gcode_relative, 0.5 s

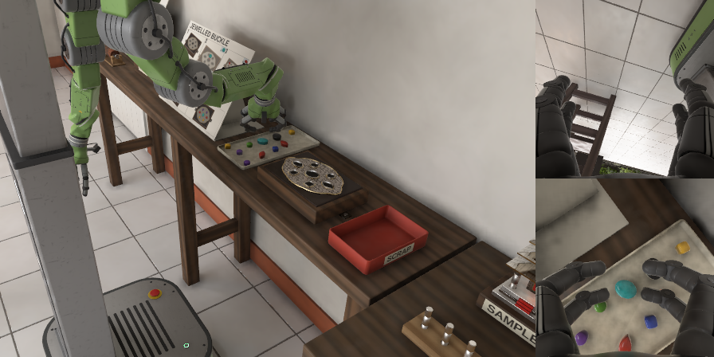R 528 60 832, 28 46 -84, 85 -53 0, 38, tips 18 -27 131, 18 27 130, -18 27 130, -18 -27 130. L -7 440 592, -34 8 -94, 24 -96 -17, 126, tips 18 74 147, 18 -74 147, -18 -74 147, -18 74 147. Base. Camera -211 -1054 1478, 48 70 -53, 84 -55 3

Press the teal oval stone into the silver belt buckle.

T1 G91 G1 X0.3 Y-0.1 Z-23.3 A-0.4 B-0.3 C0.0 S38.8
